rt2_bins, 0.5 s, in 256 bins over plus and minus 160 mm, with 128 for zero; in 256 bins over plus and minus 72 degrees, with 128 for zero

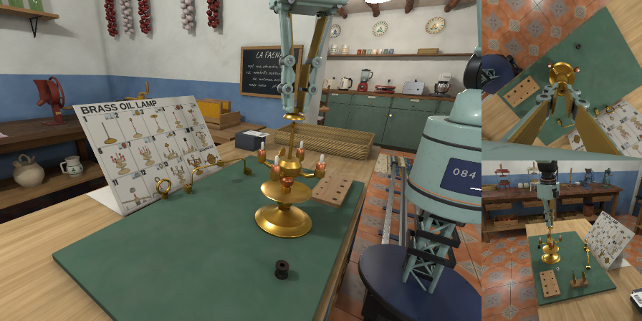R 707 -433 305, 0 0 -100, 71 -71 0, 17. Camera 1180 -260 355, -79 -50 -35, -55 84 3

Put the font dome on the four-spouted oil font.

0 128 128 115 128 128 128 241
